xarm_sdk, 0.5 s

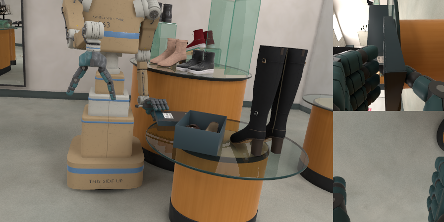R 641 -84 251, 0 0 -100, 0 100 0, 156, tips 0 -96 181, 43 93 184, 14 93 184, -14 93 184, -43 93 184. L 148 331 24, 95 31 -5, -5 -2 -100, 36, tips 0 33 180, 43 -28 183, 14 -28 183, -14 -28 183, -43 -28 183. Camera 1951 -28 548, -94 21 -27, 19 98 9
right.set_servo_cartesian([641.2, -84.1, 251.3, -180.0, -0.1, 180.0])
right.set_gripper_position(850)
right.move_thumb(0.0, -95.8, 180.6)
right.move_index(42.7, 92.9, 183.7)
right.move_middle(14.2, 92.9, 183.7)
right.move_ring(-14.2, 92.9, 183.7)
right.move_little(-42.7, 92.9, 183.7)
left.set_servo_cartesian([148.5, 331.5, 23.8, -92.9, -0.3, -72.2])
left.set_gripper_position(193)
left.move_thumb(0.0, 33.0, 180.4)
left.move_index(42.7, -28.3, 183.4)
left.move_middle(14.2, -28.3, 183.4)
left.move_ring(-14.2, -28.3, 183.4)
left.move_little(-42.7, -28.3, 183.4)

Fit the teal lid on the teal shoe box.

left.set_servo_cartesian([172.4, 336.1, 33.6, -93.0, -0.4, -73.1])
left.set_gripper_position(77)
left.move_thumb(0.0, 21.8, 179.8)
left.move_index(42.7, -18.7, 183.0)
left.move_middle(14.2, -18.7, 183.0)
left.move_ring(-14.2, -18.7, 183.0)
left.move_little(-42.7, -18.7, 183.0)
